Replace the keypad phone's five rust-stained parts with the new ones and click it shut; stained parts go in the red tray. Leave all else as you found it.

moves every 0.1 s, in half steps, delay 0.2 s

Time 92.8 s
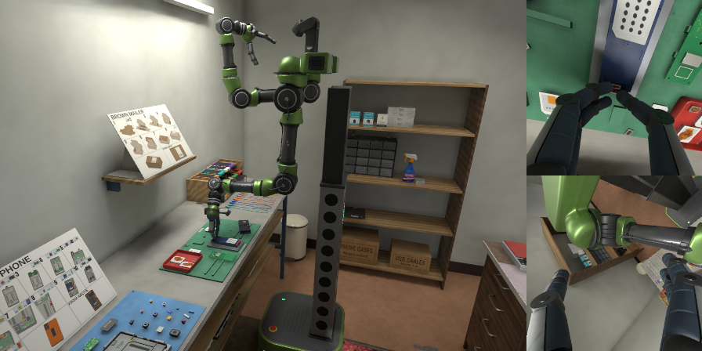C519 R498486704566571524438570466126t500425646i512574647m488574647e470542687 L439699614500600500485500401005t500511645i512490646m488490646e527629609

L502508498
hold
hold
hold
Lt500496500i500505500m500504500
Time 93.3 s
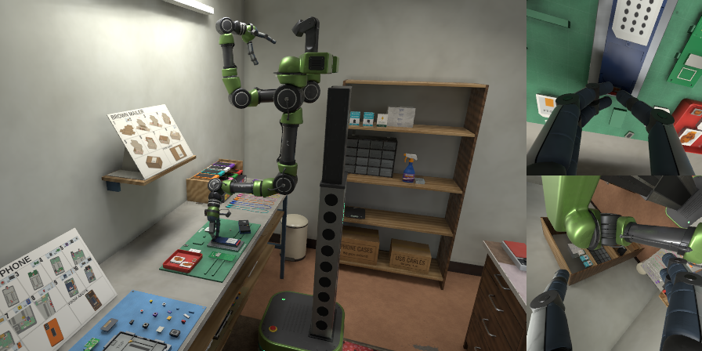C519 R498486704566571524438570466126t500425646i512574647m488574647e470542687 L439701614500600500485500401004t500511645i512490646m488490646e527629609

hold
Lt500496500i500505500m500505500
Lt500499500i500501500m500501500
Lt500496498i500503498m500502499
Lt500493496i500506497m500503498
Lt500492496i500507497m500504498
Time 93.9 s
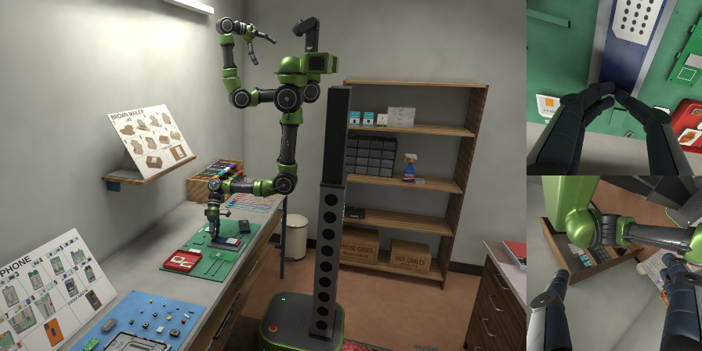C519 R498486705566571524438570466126t500425646i512574647m488574647e470542687 L439701614500600500485500401000t500509646i512492647m488494646e527629609

L504500497t500494497i500506497m500502499
L504496497t500495498
L502492498t500498499i500504498m500498500
L502490498
L502488498
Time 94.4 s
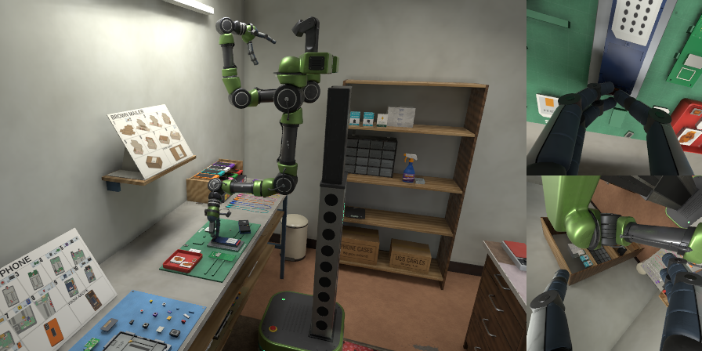C519 R498486704566571524438570466126t500425646i512574647m488574647e470543687 L439700614500600500485500401000t500508645i512491647m488497645e527629609

L502490498
L501492496
hold
hold
hold
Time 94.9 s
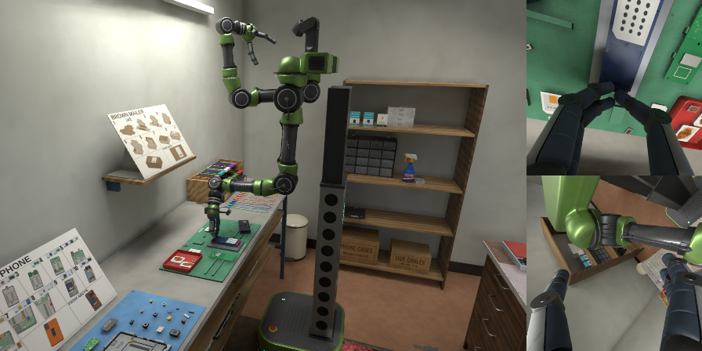C519 R498486704566571524438570466126t500425646i512574647m488574647e470542687 L439698614500600500485500401000t500508645i512491647m488495645e527629609

hold
L496498490
L490494477
L477490455
L463488433
L451490410
L441494396
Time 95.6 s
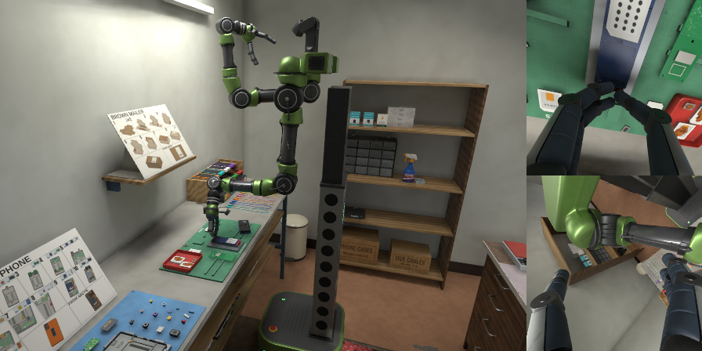C519 R498486705566571524438570466126t500425646i512574647m488574647e470542687 L438697613500600500485500401000t500508645i512491647m488495645e526629609

L438498386t500497499
L435500383500500500500i500505498m500501500
L438510386t500495498i500506498
L443520396m500502500
L454534416t500494497i500507497m500502499
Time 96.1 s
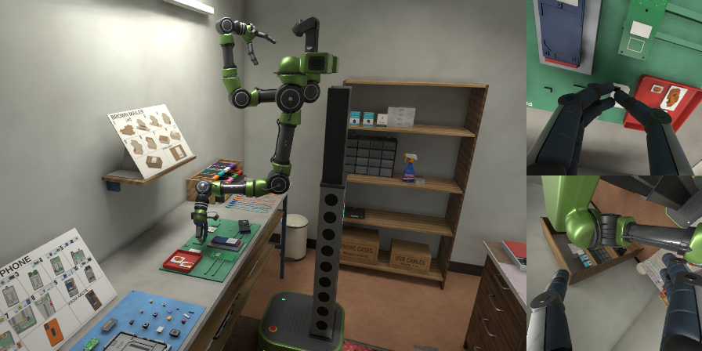C519 R498486704566571524438570466126t500425646i512574647m488574647e470542687 L426695592500600500485500401000t500508645i512491647m488495645e517629609

L468544436t500493497i500508497m500503499
L482546460
L493542479
L499530492t500495498i500508497m500501500
L501520496t500497499i500507497m500499500
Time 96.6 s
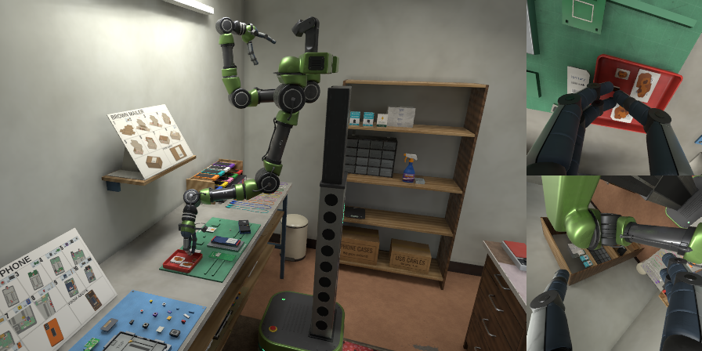C519 R498486704566571524438570466126t500425646i512574647m488574647e470542687 L417702576500600500485500401000t500507644i512490648m488497645e505626605

Lt500499499i500505497m500498500
L502506498t500503500i500501498m500495501
Lt500505501i500499499m500493502
Li500498500
hold
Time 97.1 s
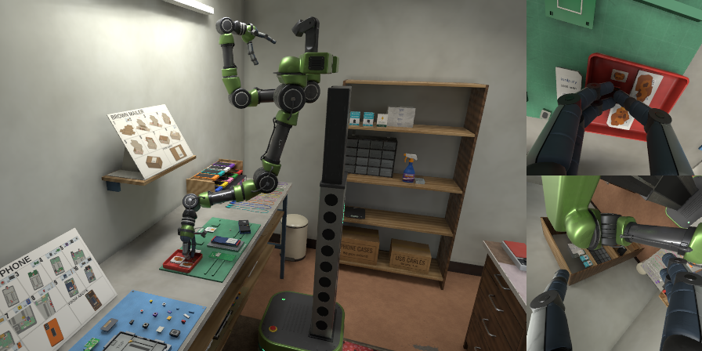C519 R498486705566571524438570466126t500425646i512574647m488574647e470542687 L417706575500600500485500401000t500508644i512491647m488495645e503626605

hold
hold
L502500498
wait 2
L504494497
L504484497500498500500t500499500m500501500
L506472501500492500500
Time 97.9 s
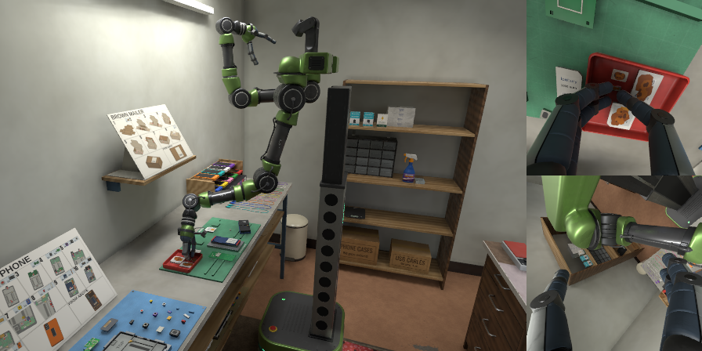C519 R498486704566571524438570466126t500425646i512574647m488574647e470542687 L417706575500600500485500401006t500512645i512489646m488489647e503626605

L509462509500484500500
L518458523500464502500
L526460538501444504500
L535470553502424512500m500499500
L540482562501410518500
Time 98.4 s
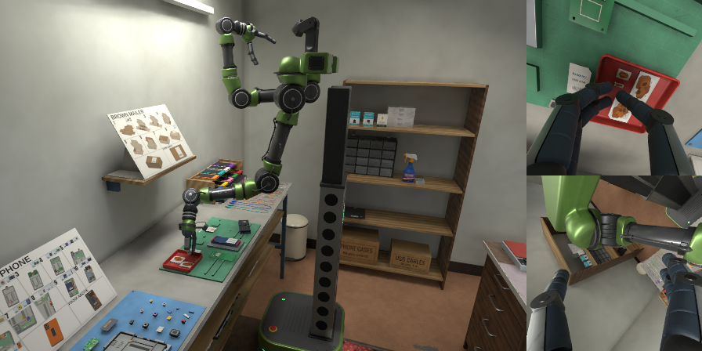C519 R498486704566571524438570466126t500425646i512574647m488574647e470542687 L418699578499600500498500400004t500511645i512489646m488490647e505626605

L545492568504400524500
L549498569507396529500
L549502569513396532500
L551502569519396531500
L549502569527398528500
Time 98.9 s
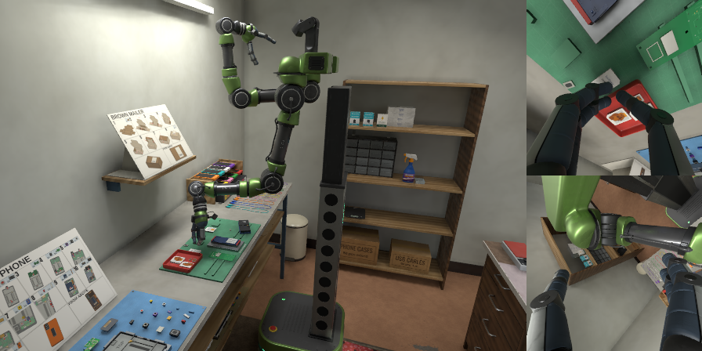C519 R498486705566571524438570466126t500425646i512574647m488574647e470543687 L425696590487599498552505415005t500511645i512489646m488489647e511628608

L549502569532398525500
L549504569537400518500
L547502569540400512500
L545502570543400501500
L545502570544400495500
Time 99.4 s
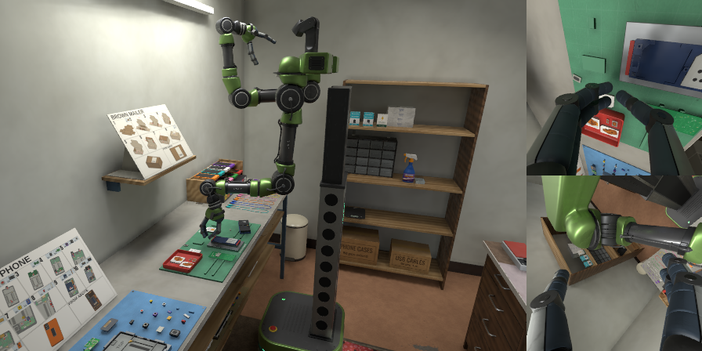C519 R498486704566571524438570466126t500425646i512574647m488574647e470542687 L434696605469595497591529471005t500511645i512489646m488489647e524629609

L545502570542400485500
L544500572539400480500
L542502572534398472500
L542502572528396469500
L542502572521396466500
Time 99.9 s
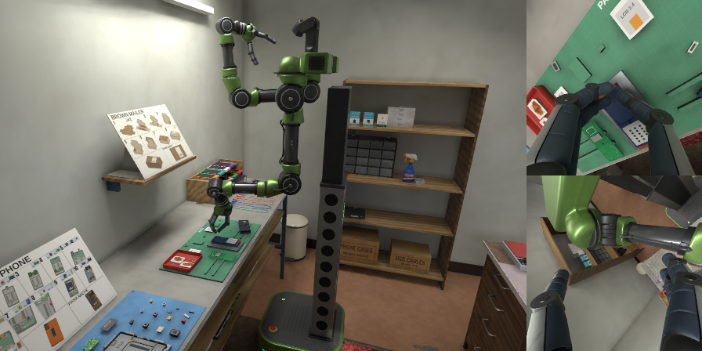C519 R498486704566571524438570466126t500425646i512574647m488574647e470542687 L444696621474596502584522550005t500511645i512489646m488489647e531629609

L544500572515394467500
L544500572509394470500
L544502572506394475500
L545506570505398481500
L543510566504404489500
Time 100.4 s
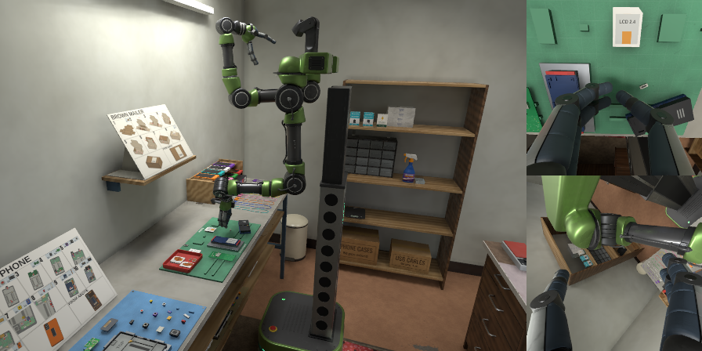C519 R498486704566571524438570466126t500425646i512574647m488574647e470542687 L451696634492600501537502593005t500511645i512489646m488489647e537629608

L537520555503420495500
L527530542502438498500
L518534523502460500500
L510534511
L507526503
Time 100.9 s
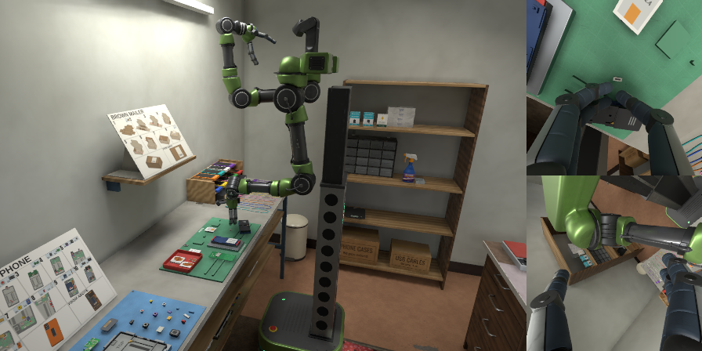C519 R498486704566571524438570466126t500425646i512574647m488574647e470542687 L459699648500600500473500596005t500511645i512489646m488489647e546627603

L502518500
hold
L502506498
hold
hold
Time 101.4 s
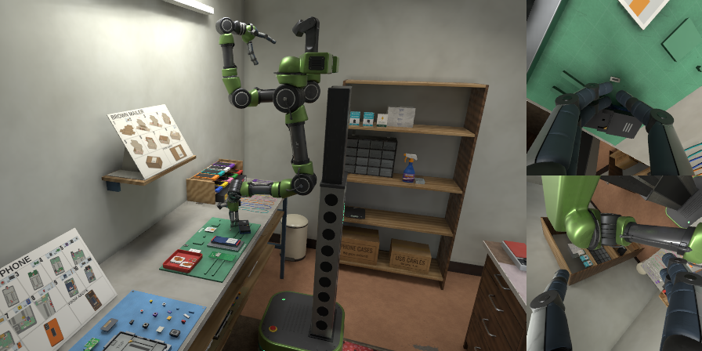C519 R498486705566571524438570466126t500425646i512574647m488574647e470542687 L460703649500600501467499594005t500511645i512489646m488489647e547627602

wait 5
L499502496
L499504494
L497508494
L495510493
L493514493
L493514493498500500500
L495514493
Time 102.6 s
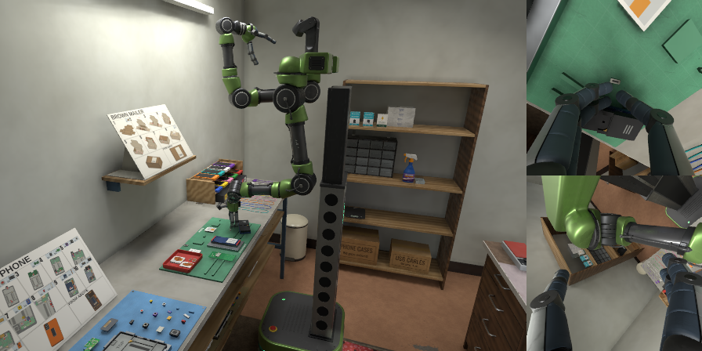C519 R498486704566571524438570466126t500425646i512574647m488574647e470542687 L459704649500600501467499594005t500511645i512489646m488489647e546627602

L497514494
L499512494
L499510496
L499508496
hold
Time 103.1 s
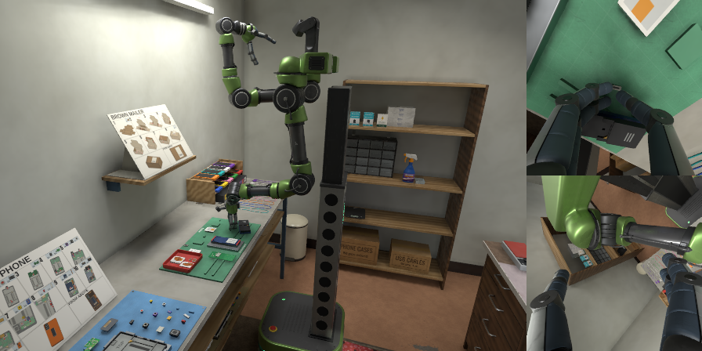C519 R498486704566571524438570466126t500425646i512574647m488574647e470542687 L458706648500600500467500594005t500511645i512489646m488489647e545628603

L502504498
hold
Lt500496500i500504500m500504500
Lt500495500i500505500m500505500
Lt500495500i500505500m500505500
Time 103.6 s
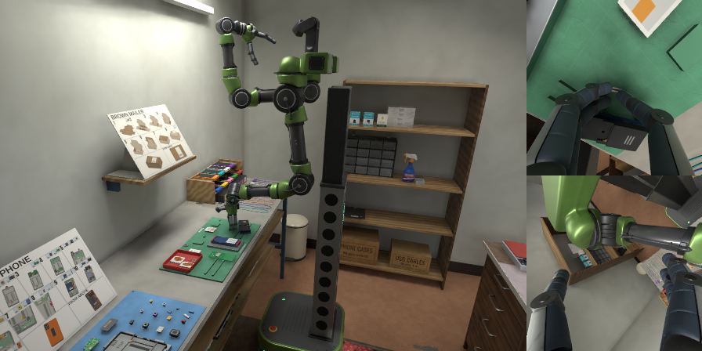C519 R498486704566571524438570466126t500425646i512574647m488574647e470542687 L458707648500600500467500594005t500511645i512489646m488489647e545628603

Lt500499500i500501500m500501500
Lt500497498i500503498m500502499
Lt500494496i500506497m500504498
Lt500492496i500507497m500505498
L501500496m500504498
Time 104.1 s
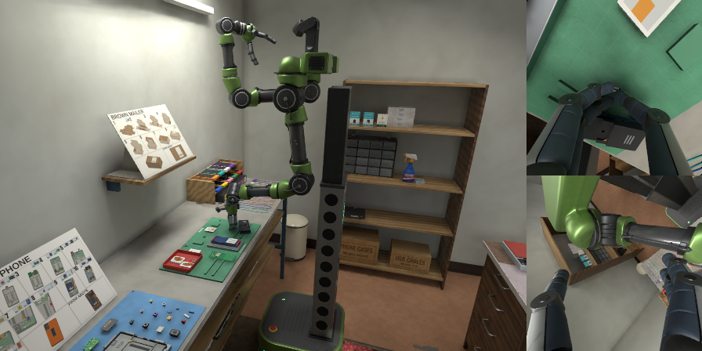C519 R498486704566571524438570466126t500425646i512574647m488574647e470542687 L458707648500600500467500594000t500508646i512491647m488494647e545628603

L501496496
L501492496
L502486498m500501499
L502486498
L502488498
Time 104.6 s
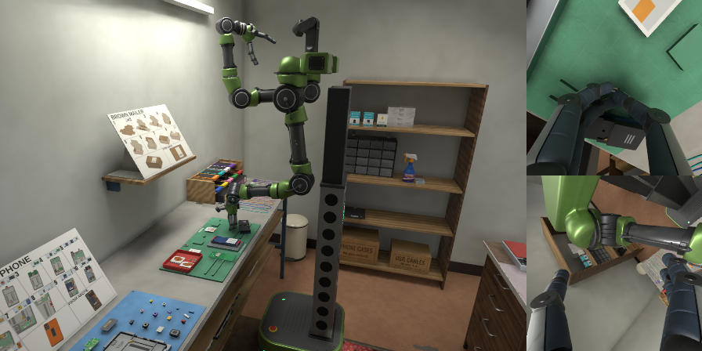C519 R498486704566571524438570466126t500425646i512574647m488574647e470543687 L458707648500600500467500594000t500507645i512490648m488497645e545628603

L502492498
L502494498
hold
hold
hold
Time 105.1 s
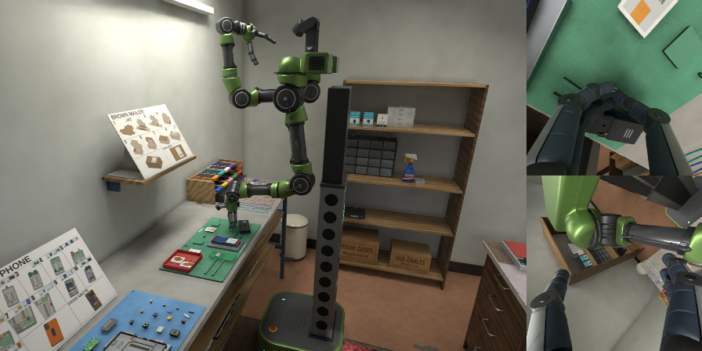C519 R498486704566571524438570466126t500425646i512574647m488574647e470542687 L458704648500600500467500594000t500507645i512490648m488497645e546627603

L499494494500508500500
L498486490500518500500
L494476485500538498500
L491468479502556498500
L485464472502576498500
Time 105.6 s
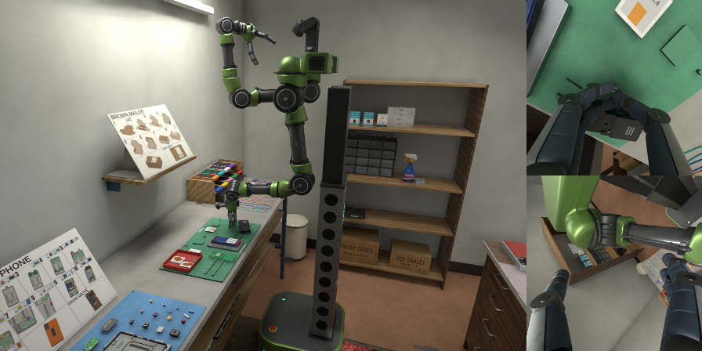C519 R498486704566571524438570466126t500425646i512574647m488574647e470542687 L458702648500600500472500596000t500507645i512490648m488497645e545628603

L487466468500590500500
L484476464501600506500
L486486464500604514500
L486496462499604520500
L486500464496604525500
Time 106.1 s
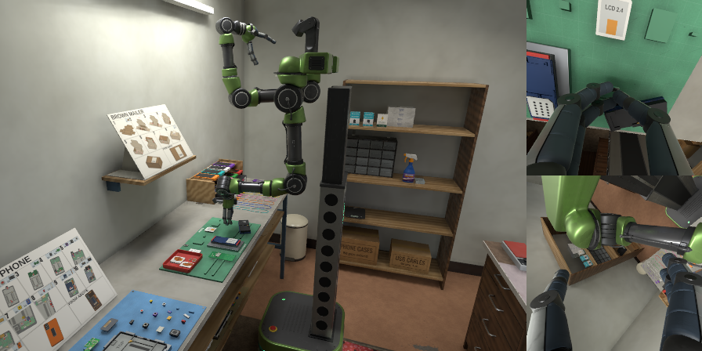C519 R498486705566571524438570466126t500425646i512574647m488574647e470542687 L455696643499600500521500598000t500507645i512490648m488497645e538629607

L488502463492602528500
L488500463487602530500
L486500466480602529500
L486502466474600528500
L486502466470600525500
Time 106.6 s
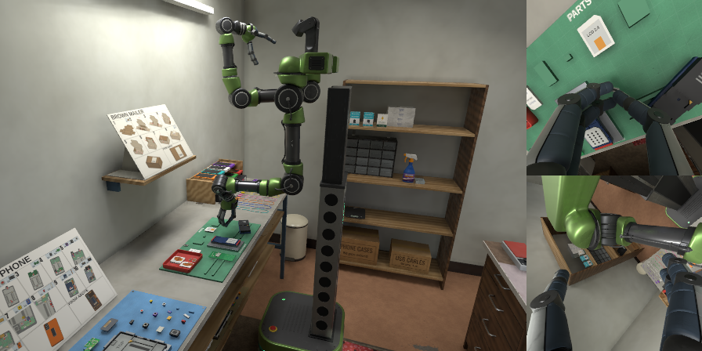C519 R498486704566571524438570466126t500425646i512574647m488574647e470542687 L451696635480598502583516554000t500507645i512490648m488497645e534629608

L486502466467598519500
L486502464464598514500
L486502464461598508500
L486502464460598502500
L484502464459598498500
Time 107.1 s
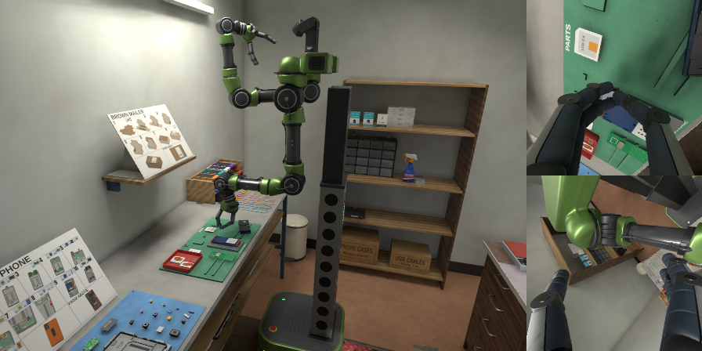C519 R498486704566571524438570466126t500425646i512574647m488574647e470542687 L448696628466594500593533484000t500507645i512490648m488497645e535629607

L484500464462600492500
L482500464466600487500
L482500462469602481500
L482502462474602476500
L482502462478602475500
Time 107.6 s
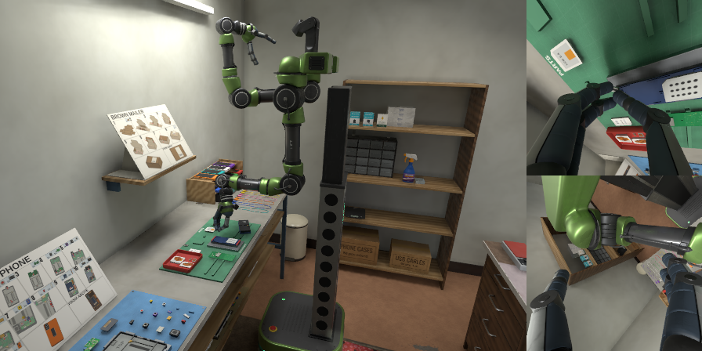C519 R498486704566571524438570466126t500425646i512574647m488574647e470542687 L444696622469595499559519422000t500507645i512490648m488497645e535629606

L484502464484598478500
L486506466489588483500
L491510471494572491500
L495514479497550494500
L498516486498530498500
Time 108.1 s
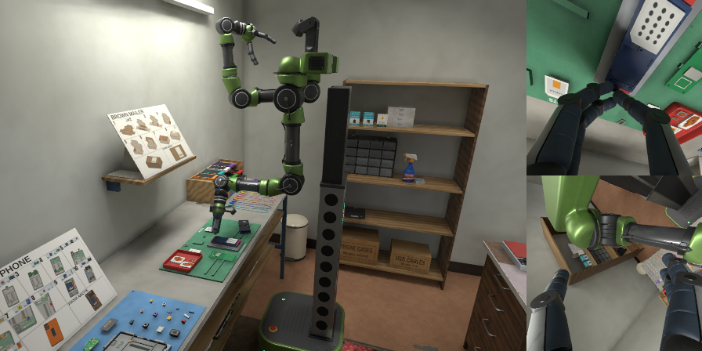C519 R498486704566571524438570466126t500425646i512574647m488574647e470542687 L441696615485599503498503400000t500507645i512490648m488497645e534629607

L499514492
L501512496
hold
hold
hold
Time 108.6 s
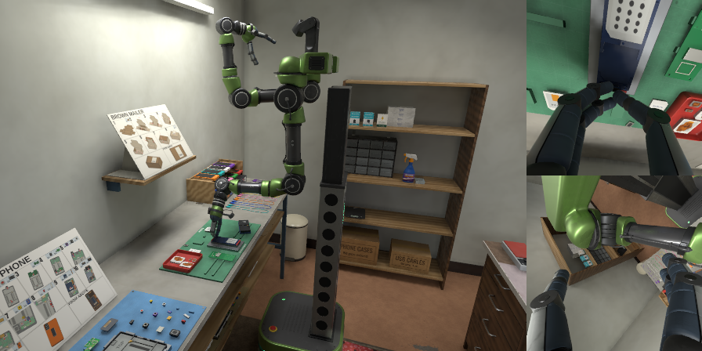C519 R498486704566571524438570466126t500425646i512574647m488574647e470542687 L440698613487599504480502402000t500507645i512490648m488497645e536629607

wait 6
L499502496500502500500
L497504496500504498500
hold
hold
L502504498
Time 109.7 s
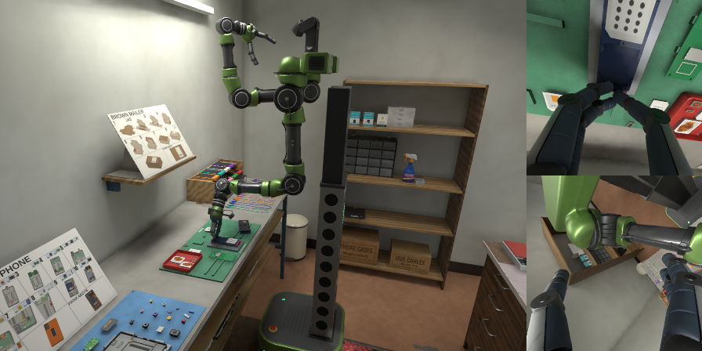C519 R498486704566571524438570466126t500425646i512574647m488574647e470542687 L440699613487599504480501402000t500507645i512490648m488497645e536629607

L502506498
L502508498
L502508498
hold
L504506497
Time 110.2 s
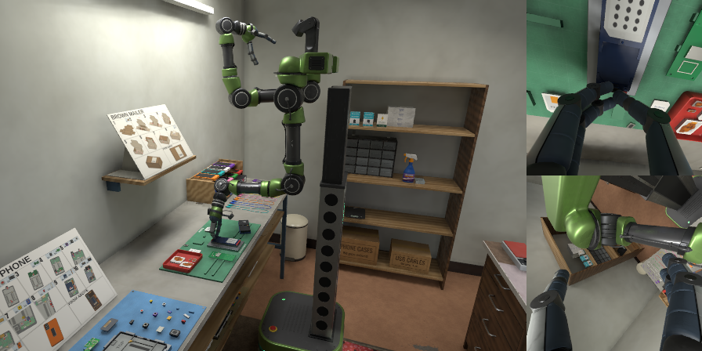C519 R498486704566571524438570466126t500425646i512574647m488574647e470542687 L440699614488599504479501402000t500507645i512490648m488497645e535629607

L506504499
L508502501
L506502499503500491500
L500504498505500483500
L495506497508500474500
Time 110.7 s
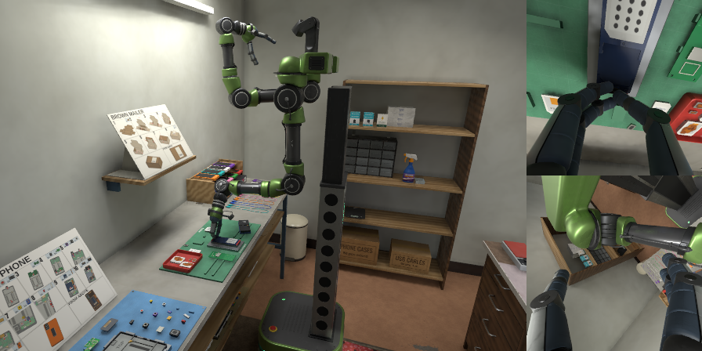C519 R498486704566571524438570466126t500425646i512574647m488574647e470542687 L440700614488599504479501402000t500507645i512490648m488497645e536629607

L493506497508500474500
L495506497505500481500
L497504496
hold
L499502496502500498500
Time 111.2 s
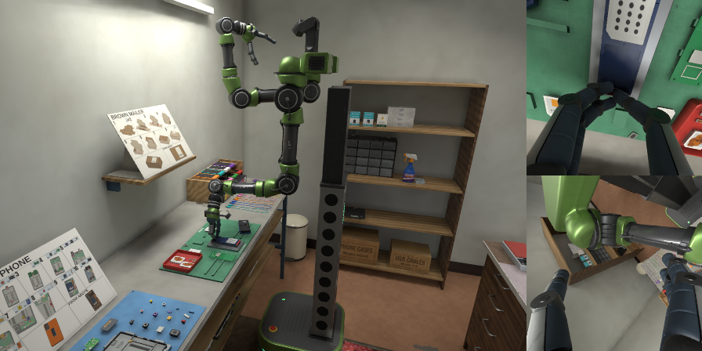C519 R498486704566571524438570466126t500425646i512574647m488574647e470542687 L440701614501600508480508402000t500507645i512490648m488497645e529629609

hold
hold
hold
hold
Lt500497498i500506497m500499500
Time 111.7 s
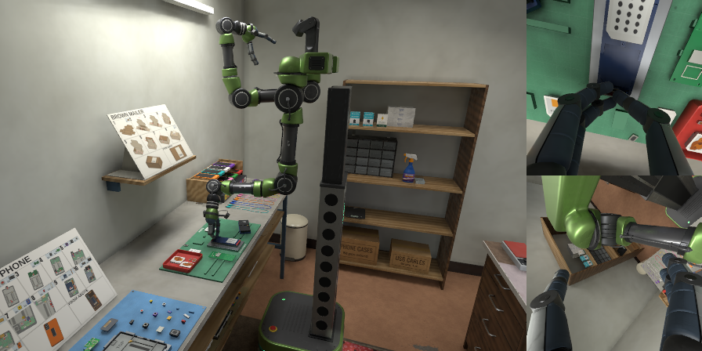C519 R498486704566571524438570466126t500425646i512574647m488574647e470542687 L439701614504600509480509403000t500507645i512490648m488497645e527629609

Lt500502500i500502498m500495501
L502500498t500505501i500499499m500493502
Lt500505501
Lm500496501
hold
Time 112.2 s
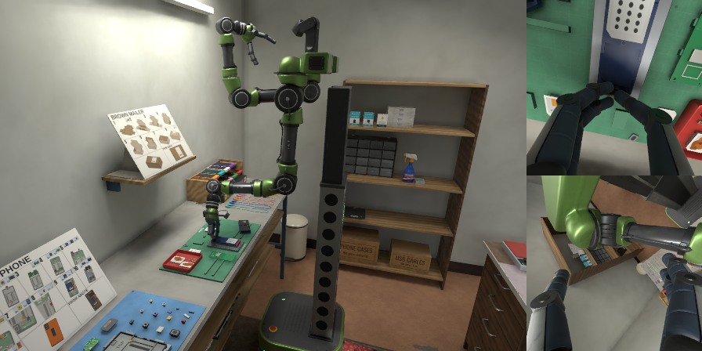C519 R498486705566571524438570466126t500425646i512574647m488574647e470542687 L439701614503600509480509403001t500509645i512490646m488492646e527629609

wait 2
L501498496t500502501
L501492496
L499486496
L498482498
L494482499t500499500
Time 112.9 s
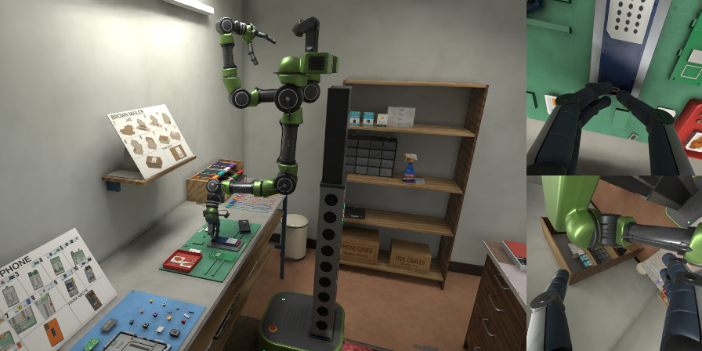C519 R498486704566571524438570466126t500425646i512574647m488574647e470542687 L439700614503600509480509403006t500512646i512489647m488489647e527629609

L492486499
L491494497
L495502497
L497506496
hold
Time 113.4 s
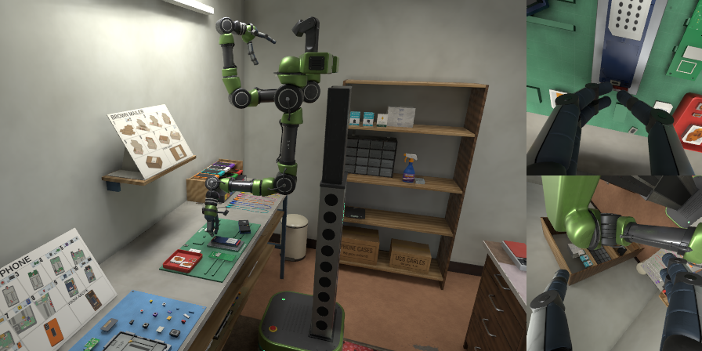C519 R498486704566571524438570466126t500425646i512574647m488574647e470542687 L438697614503600509480509403006t500512646i512489647m488489647e526629609

hold
hold
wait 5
L501500506t500508500i500492500m500492500
L499500516498502500500t500513500i500487500m500487500
L494500539496504503500
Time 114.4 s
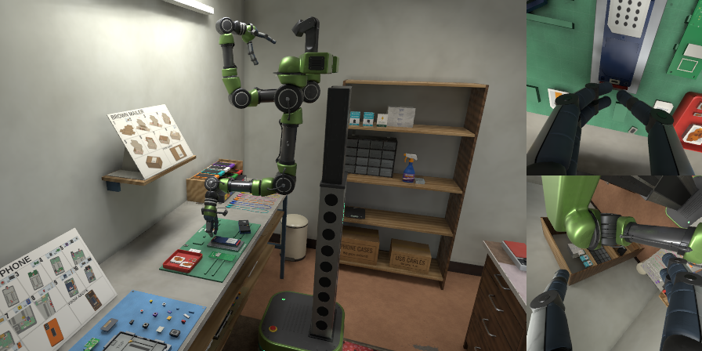C519 R498486704566571524438570466126t500425646i512574647m488574647e470542687 L437697614503600509480509403006t500512646i512489647m488489647e526629609

L490500562494506503500
L483500586494506503500
L481500600492508503500
L480500606493508505500
L482502604493508505500
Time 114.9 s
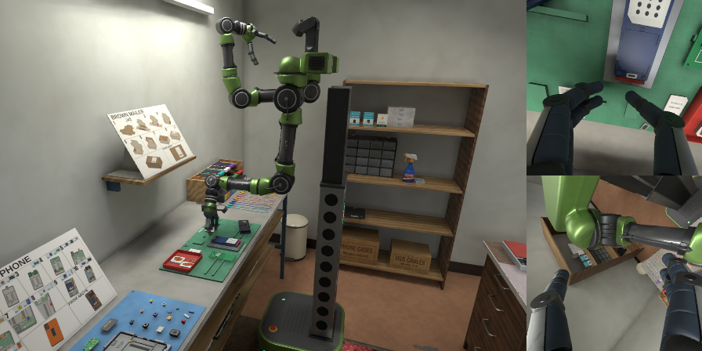C519 R498486704566571524438570466126t500425646i512574647m488574647e470542687 L436697623502600506477506403031t500525646i512476647m488477647e523629610

L484510592495508505500
L487516573
L493522548498504502500
L496524525
L500520510
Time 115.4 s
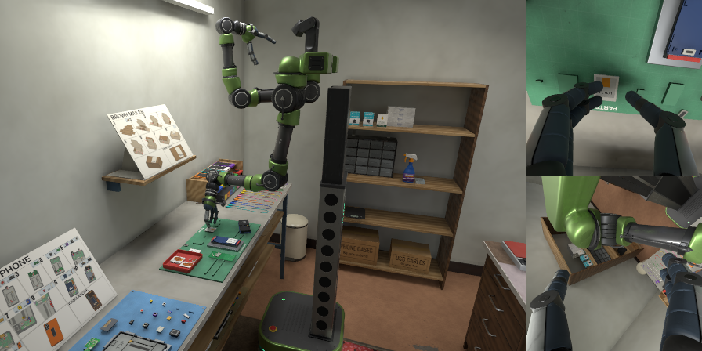C519 R498486705566571524438570466126t500425646i512574647m488574647e470542686 L432698641500600501472501404031t500525646i512476647m488476647e514628616

hold
L502508498
L502504498
hold
hold
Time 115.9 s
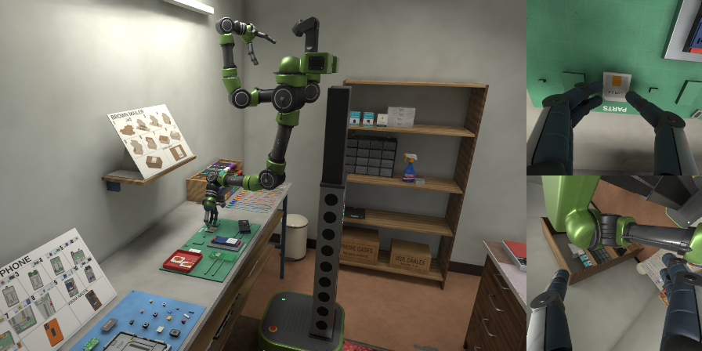C519 R498486704566571524438570466126t500425646i512574647m488574647e470542686 L431701646499600500471500404031t500525646i512476647m488476647e512627618

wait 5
L501504496
L501508496
L501512496500500498500
L501516496
L501518496
